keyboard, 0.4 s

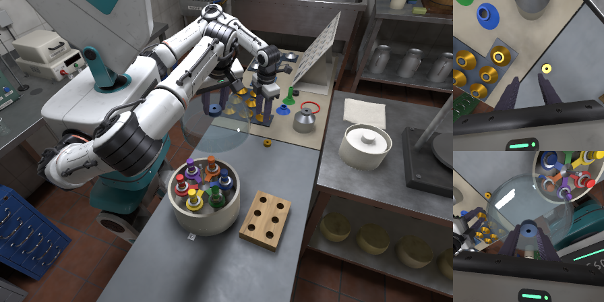R -57 480 625, -13 94 31, -92 1 -40, 42. L 121 680 822, -2 100 1, 41 1 -91, 49. Base. Camera 1654, -3 73 68, 100 4 0

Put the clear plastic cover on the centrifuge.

R> a25 r19 s89 q12 x11 L> d18 f46 s50 e6
